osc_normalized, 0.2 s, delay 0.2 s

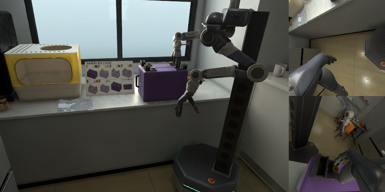R 384 -133 963, 1 0 -100, -40 92 0, 21, tips 15 28 125, 24 64 126, 6 65 126, -10 40 66, -21 39 60. L 128 306 812, -44 26 -86, -90 -4 44, 96, tips 15 12 123, 21 -106 124, 4 -106 125, -13 -107 122, -28 -104 102. Base. Camera -150 1357 1392, 44 -80 -41, -87 -50 3

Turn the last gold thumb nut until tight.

[0.001, -0.001, -0.004, 0.000, 0.001, -0.178, 0.93, 0.005, 0.031, -0.019, -0.002, -0.019, -0.004, -0.002, -0.011, -0.005, 0.000, 0.000, -0.011, 0.003, 0.000, -0.009, 0.000, 0.000, 0.000, 0.000, 0.000, 0.000, -1.00, 0.000, 0.000, 0.000, 0.000, 0.000, 0.000, 0.000, 0.000, 0.000, 0.000, 0.000, 0.000, 0.000, 0.000, 0.000, 0.000, 0.000, 0.000]
